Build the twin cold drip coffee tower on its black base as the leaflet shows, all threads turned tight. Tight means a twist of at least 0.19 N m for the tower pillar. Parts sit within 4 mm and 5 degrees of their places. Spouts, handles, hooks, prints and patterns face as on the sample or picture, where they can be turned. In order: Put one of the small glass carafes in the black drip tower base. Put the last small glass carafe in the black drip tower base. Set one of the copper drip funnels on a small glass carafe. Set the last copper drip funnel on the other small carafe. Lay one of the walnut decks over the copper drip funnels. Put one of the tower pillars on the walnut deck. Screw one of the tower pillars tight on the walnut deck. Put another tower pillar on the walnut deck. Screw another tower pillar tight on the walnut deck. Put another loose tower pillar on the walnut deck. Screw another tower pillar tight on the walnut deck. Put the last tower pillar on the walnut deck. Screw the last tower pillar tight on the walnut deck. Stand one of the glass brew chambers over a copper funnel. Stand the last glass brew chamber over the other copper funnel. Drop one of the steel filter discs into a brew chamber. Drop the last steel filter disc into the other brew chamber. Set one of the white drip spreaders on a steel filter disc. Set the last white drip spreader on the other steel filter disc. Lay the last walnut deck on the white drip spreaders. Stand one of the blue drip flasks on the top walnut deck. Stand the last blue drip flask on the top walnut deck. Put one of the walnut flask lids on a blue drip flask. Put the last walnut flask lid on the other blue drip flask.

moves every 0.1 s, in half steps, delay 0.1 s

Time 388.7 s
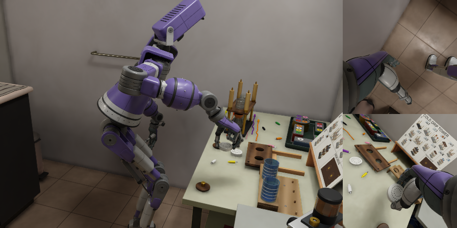C521 R567648539500600500600500504051t515507625i524573625m506572624r490542556e471582530 L472760745449560438471420447096t515512623i521394624m504394625r487393622e453653734

hold
hold
hold
R500490500
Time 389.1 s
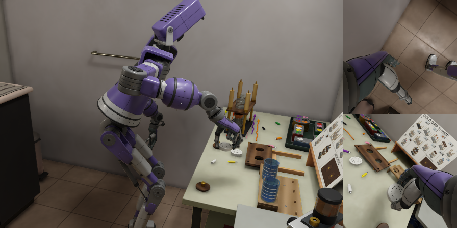C521 R567648539500600500600500504051t515507624i524573625m506572624r490543556e471582530 L472760744449560438471420447096t515512623i521394624m504394625r487393622e453653734

R501478504
R507462519500496500500
R512452536500492500500
R522456567500488500500
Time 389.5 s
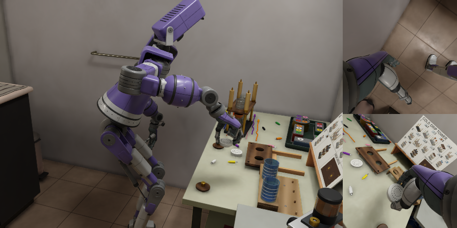C521 R567642541500600500600500506051t515507624i524573625m506572624r490543556e470582530 L472760744449560438471420447096t515512623i521394624m504394625r487393622e453653734

R530466587500484500500
R533474601500482500500
R534476605500480500500
R535476607500480500500
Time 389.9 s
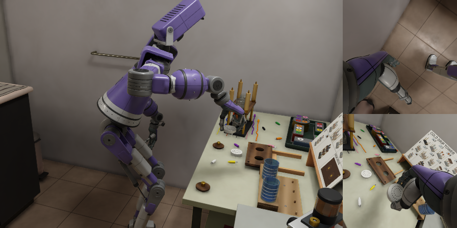C521 R573635559500600500599500517051t515507624i524573625m506572624r490543556e478583528 L472760744449560438471420447096t515512623i521394624m504394625r487393622e453653734

R535476607502480499500
R534476605502482499500
R535474607500480500500
R536474604500480500500
